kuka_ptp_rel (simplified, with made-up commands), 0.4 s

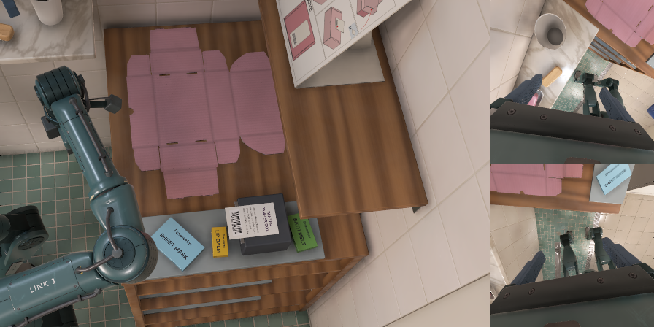R joints 103 10 -83 102 105 -96 94, 350 36 1058, 0 0 -100, 0 -100 0, 110. L joints 15 102 6 115 112 -99 27, 331 404 1101, 6 -7 -100, 1 -100 7, 110. Torso joints 384. Base. Camera 316 -525 2156, 27 32 -91, 90 -43 11

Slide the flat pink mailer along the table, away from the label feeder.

R: PTP_REL {A1 -0.05, A2 0.01, A3 -0.05, A4 0.06, A5 -0.06, A6 0.06, A7 0.02}
L: PTP_REL {A1 15.59, A2 -2.80, A3 -15.67, A4 0.18, A5 -0.08, A6 5.23, A7 -2.60}
